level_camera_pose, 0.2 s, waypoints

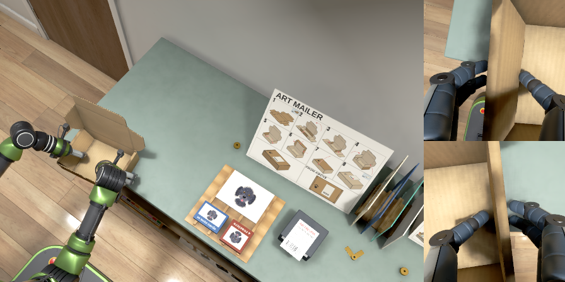R -320 1384 549, 24 93 29, 87 -8 -48, 27, tips 0 -16 145, 12 28 147, -12 28 147. L -518 1381 647, 14 93 35, 89 4 -44, 40, tips 0 43 145, 12 -15 147, -12 -15 147. Base. Camera 2207, 0 90 44, 100 0 0
R420846387524593529587492452027t500500500i500500500m500500500 L370845412514593535589504456040t500500500i500500500m500500500 B500500500

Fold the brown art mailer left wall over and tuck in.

R420845387518593533589499455023t500505500 L370846412517593533590499455038t500498500i500504500m500499499
